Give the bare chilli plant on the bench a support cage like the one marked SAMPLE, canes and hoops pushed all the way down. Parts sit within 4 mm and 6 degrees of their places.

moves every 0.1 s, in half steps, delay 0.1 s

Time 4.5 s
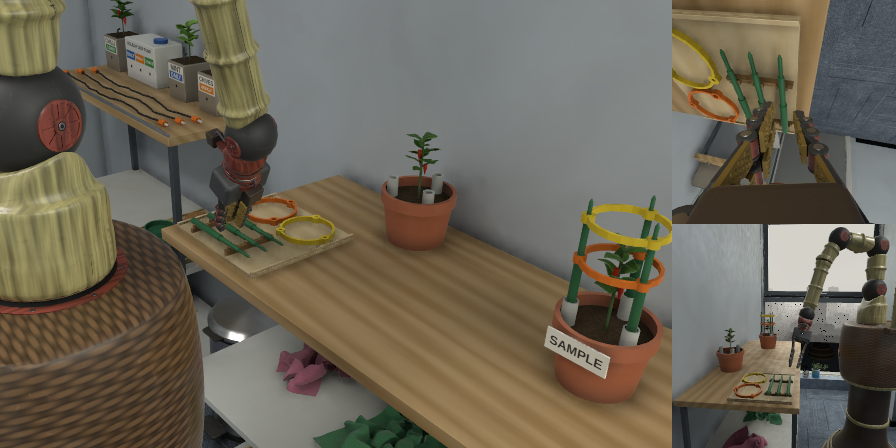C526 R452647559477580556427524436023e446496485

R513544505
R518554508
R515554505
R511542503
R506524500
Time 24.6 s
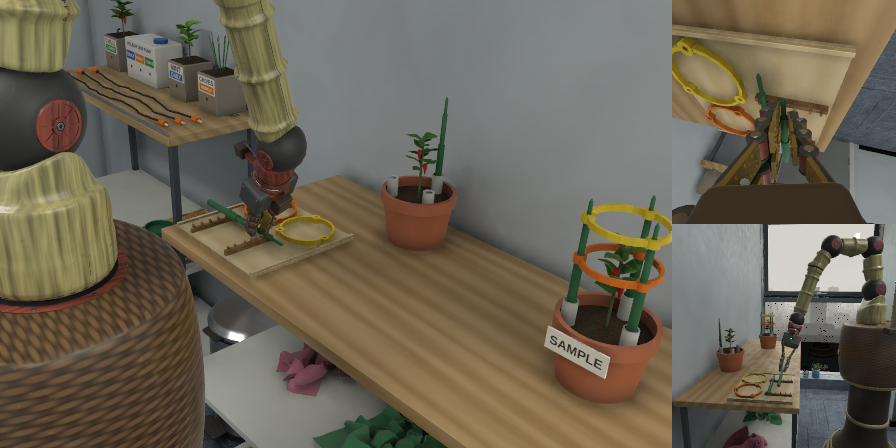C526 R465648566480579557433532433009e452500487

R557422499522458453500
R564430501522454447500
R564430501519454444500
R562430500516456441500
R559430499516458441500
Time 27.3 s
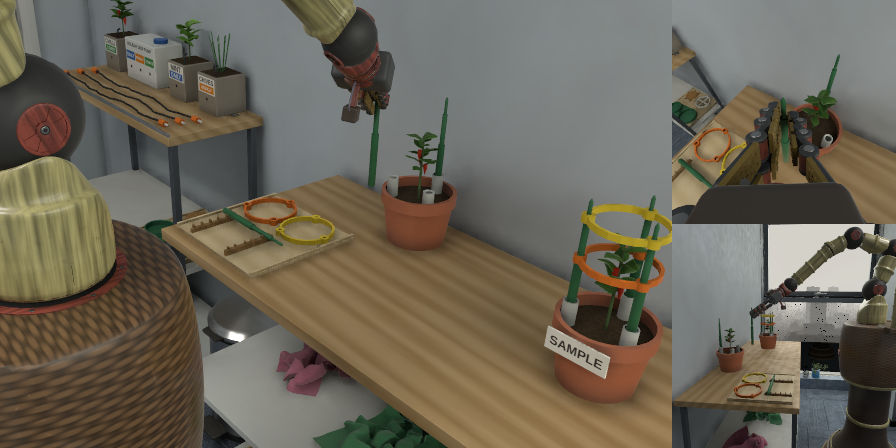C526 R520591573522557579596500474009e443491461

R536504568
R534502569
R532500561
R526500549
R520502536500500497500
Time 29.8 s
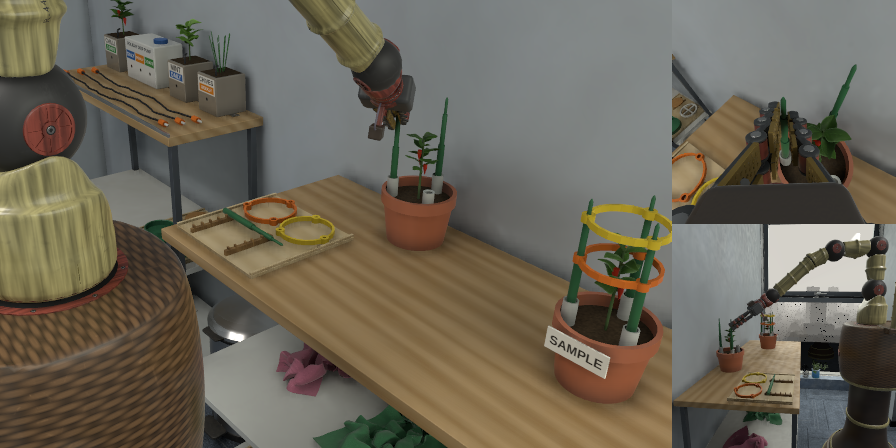C526 R531606595522556579596499473010e456506478

hold
hold
R497492491
R494480476
R486466456501500501500
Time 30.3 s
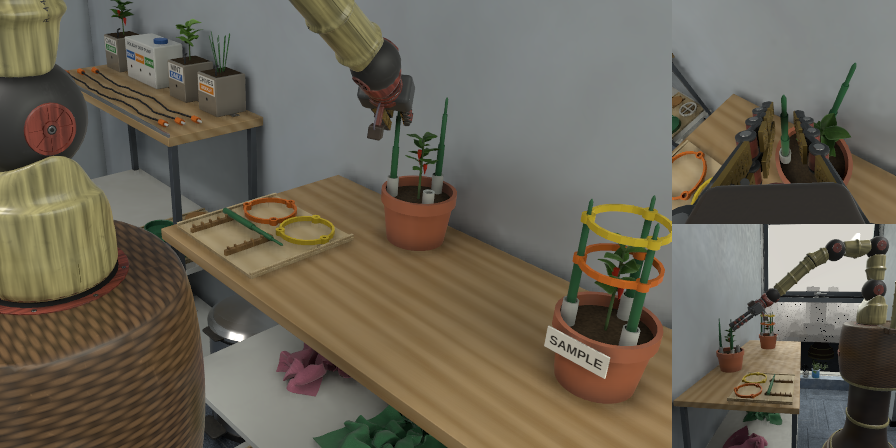C526 R531605593523557579596499473024e455504476

R473460438502504511500
R460470431502512526500
R447504448503522544500
R439540475502530558500
R434564490500534568500
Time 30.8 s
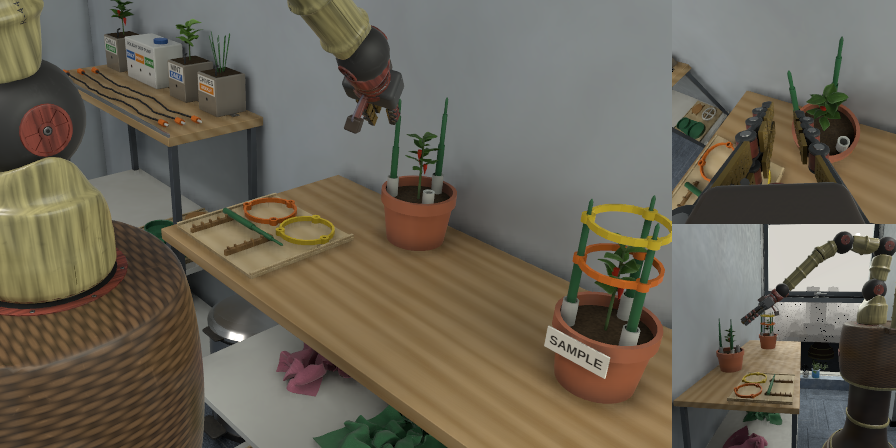C526 R519603580518561578588525460024e450495470

R435566492500536568500
R434562488499536566500
R431558485498538565500
R433556486495540565500
R434560488492540565500
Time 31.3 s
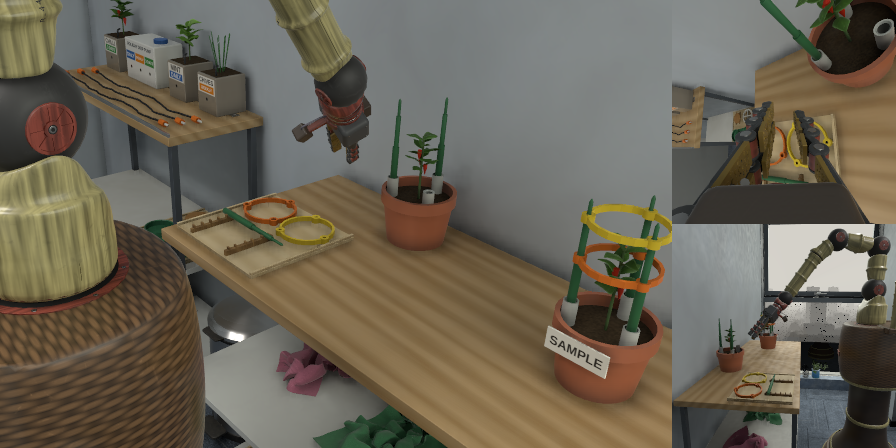C526 R503620578505569572542564436024e454493478

R434562488491540563500
R434562488489542562500
R434560488486542562500
R431560487485544560500
R431562487482544557500
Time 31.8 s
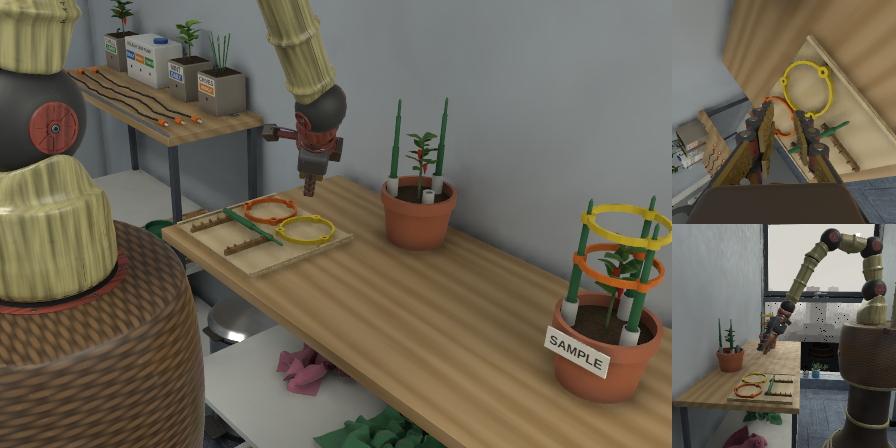C526 R486637576491576565478562425024e458495488

R433562486481546556500
R437556488481542553500
R444550489481538547500
R456538491483530535500
R469526490489522524500
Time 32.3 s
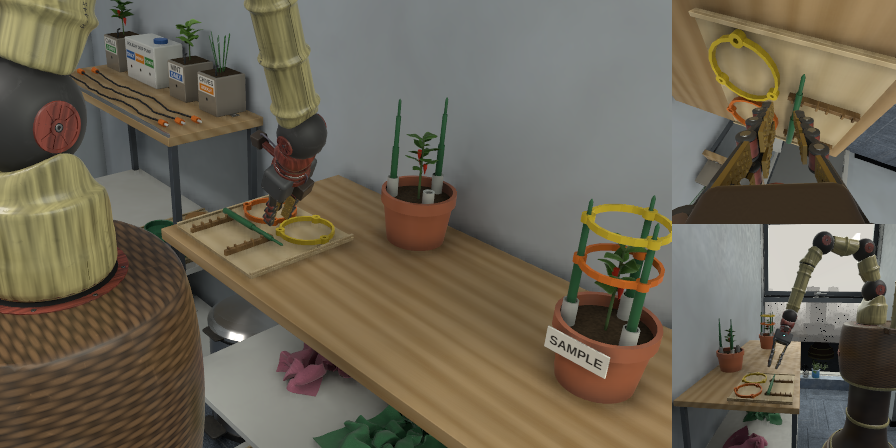C526 R471651573479580557432530433024e461500500

R483510494495512513500
hold
hold
hold
hold
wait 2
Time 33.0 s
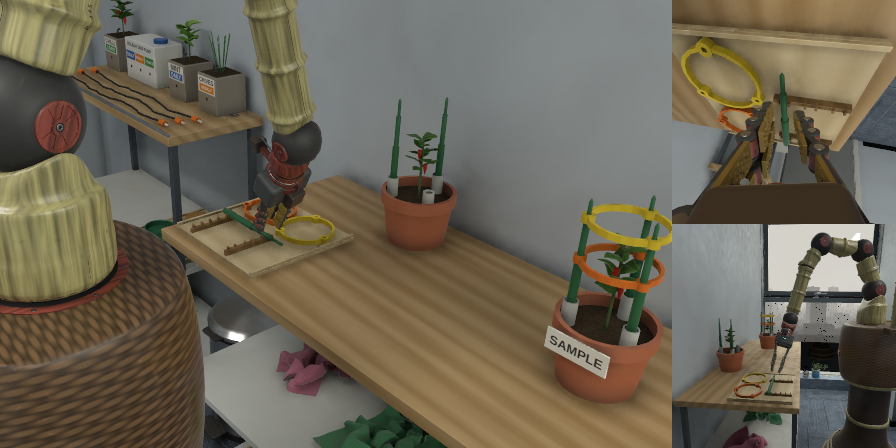C526 R469653573478580556427524436024e461501501

hold
R500498497
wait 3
R503512500
R506528503e518530522
R506538503
R507534505500500500500
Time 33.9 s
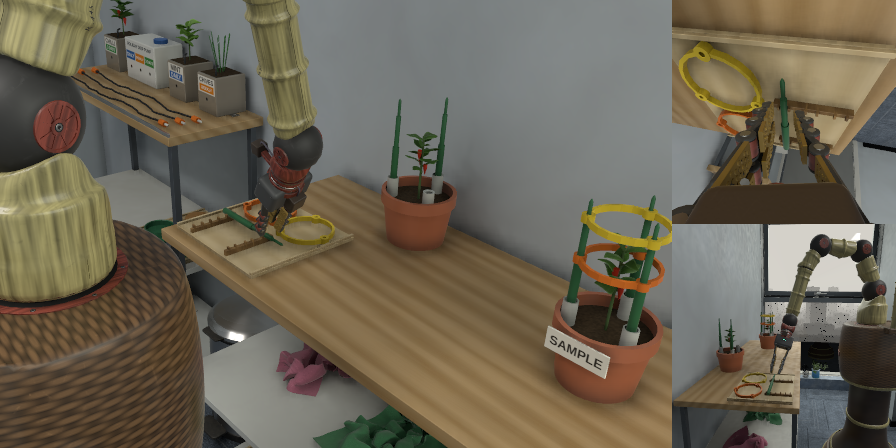C526 R469656573477580556427524436024e463504503

R504524499
R503508497
R500498497
hold
hold
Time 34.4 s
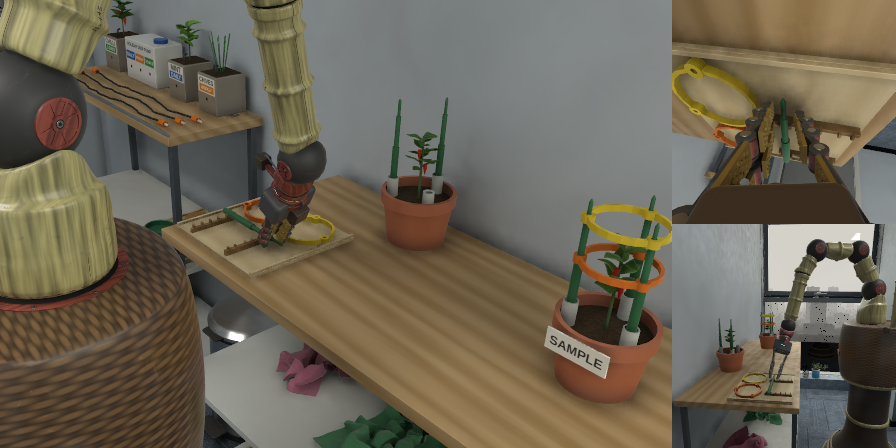C526 R471662574477580556427524436024e465509505

R500496497500500500476
hold
R500496497
hold
hold
hold
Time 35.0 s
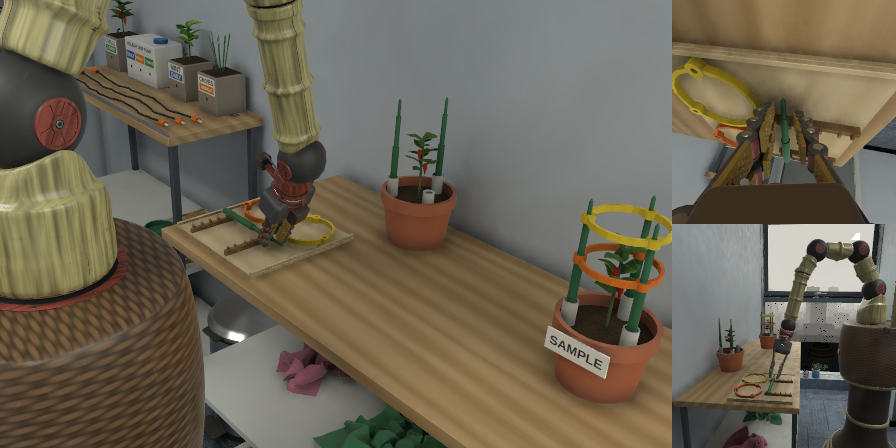C526 R471662574477580555427524436016e465509505

hold
hold
hold
hold
hold
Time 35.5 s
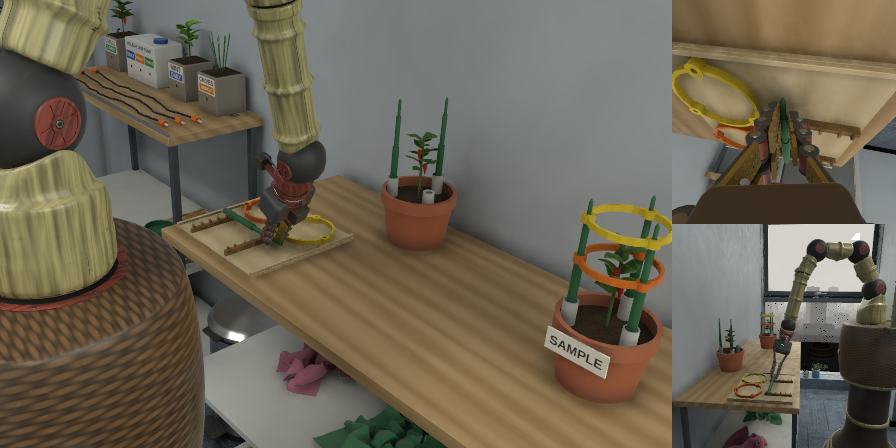C526 R471662574477580555427524436009e465509505

hold
R497472497
R499446493501498499500
R515420489506490489500
R535410484512480478500
R563410483518468464500
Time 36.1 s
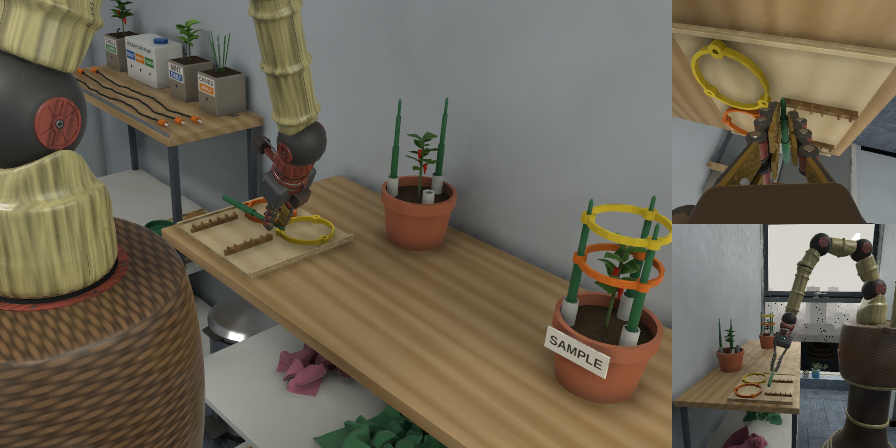C526 R474648573480579558434532432009e462498498

R584420482522458453500
R594428481522454447500
R595430482522456444500
R591430481519458441500
R590428479518458440500
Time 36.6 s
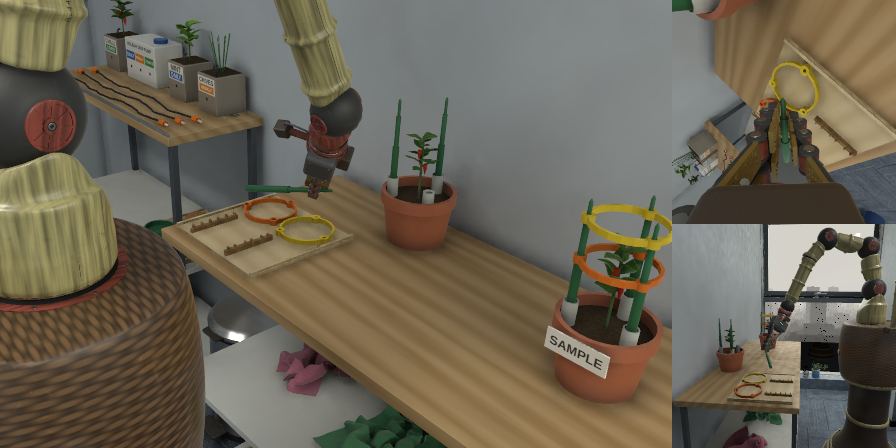C526 R494632569490575566479563425009e463492485

R590428479514458438500
R590430479511460438500
R588432481509460437500
R587432482508462435500
R586432481505462435500
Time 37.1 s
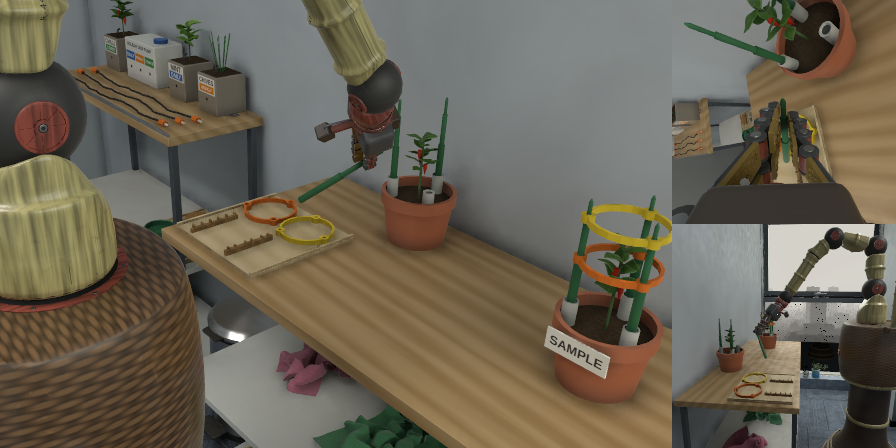C526 R520613564505567574549563439009e461489470

R586432481504464436500e504502475
R584434479502464435500
R583436480500466435500
R579438482498468436500
R570442484498472445500
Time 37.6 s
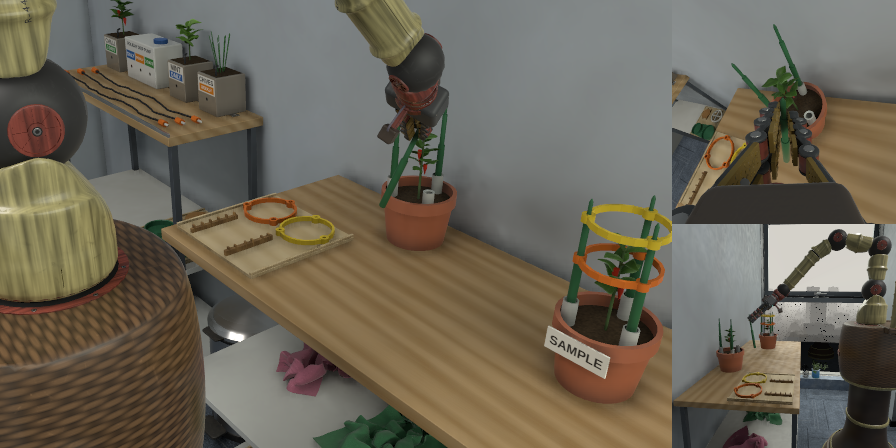C526 R539599561516561578588528460009e460489464

R550458486497480456500
R537468490498488469500
R517482495499494484500
hold
R497500497
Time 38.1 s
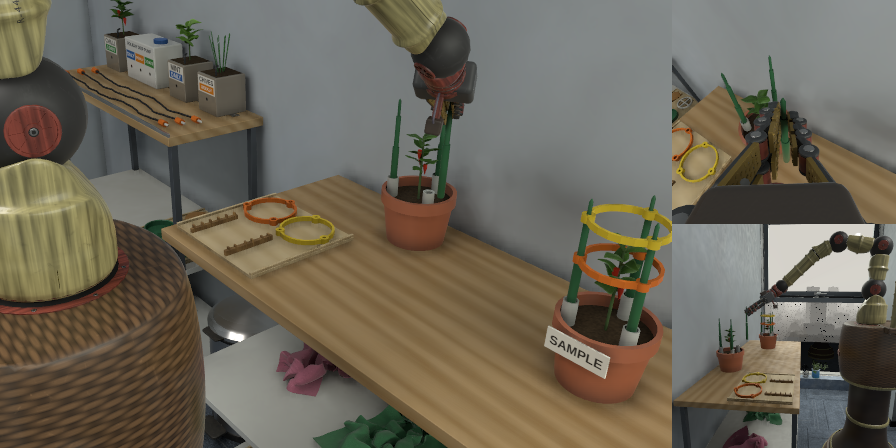C526 R550591559522557579596500473009e460491461

hold
hold
hold
R495498518
R491502541
R488506560500500497500
